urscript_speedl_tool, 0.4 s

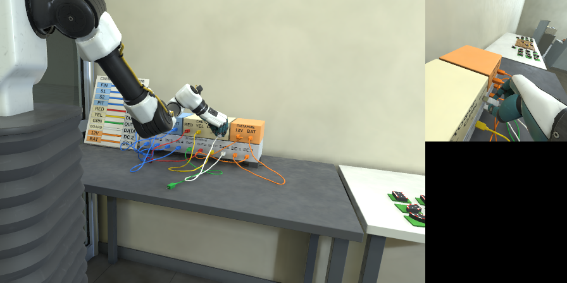R 46 250 1228, 17 88 44, 97 -7 -24, 3, tips 18 34 124, 16 59 125, 7 45 62, -10 43 56, -22 42 51. Base. Camera 395, 1 23 97, 100 -6 0

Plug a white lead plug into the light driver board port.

speedl(in_tool([0.016, 0.005, 0.006, -0.08, -0.01, 0.12]), a=5)
rq_move(255)
set_thumb([-0.003, 0.007, -0.001])
set_index([0.000, -0.008, -0.002])
set_middle([0.000, 0.000, 0.000])
set_ring([0.000, 0.000, 0.000])
set_little([0.000, 0.000, 0.000])
set_base([0.000, 0.000, 0.000])
